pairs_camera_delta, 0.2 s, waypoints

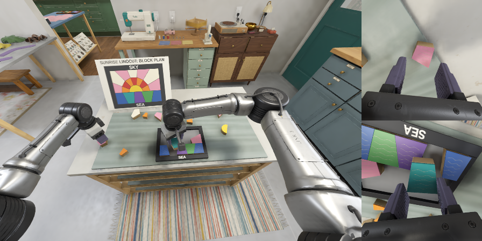R -29 81 565, 0 63 77, -87 38 -31, 49. L -396 78 592, 0 64 77, -77 -50 41, 52. Base. Head -29 51. Camera 1318, 0 -63 -77

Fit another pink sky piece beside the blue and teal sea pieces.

R: position x=-9 y=+11 z=-2 rotation rx=+0.0 ry=+4.7 rz=+5.8 grip=-6 | L: position x=+0 y=+0 z=+0 | base forward=+0 left=+0 turn_left=+0.0
